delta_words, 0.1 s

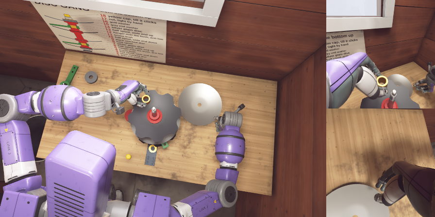R 268 1270 277, -37 77 52, 45 64 -62, 14, tips 15 33 124, 24 61 125, 6 62 125, -10 40 66. L -65 947 289, 54 83 -17, -30 0 -95, 13, tips 15 -28 124, 15 -67 125, 6 -45 63, -10 -43 56. Base. Camera 1349, 0 97 26, 100 0 0

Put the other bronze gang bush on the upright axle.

R right 0 open 1t500500500i500500500m500500500r500500500 L right 21 down 3 near 18 cw 2 tipright 1 close 13t501485496i502514496m500500500r500500500 B500500500
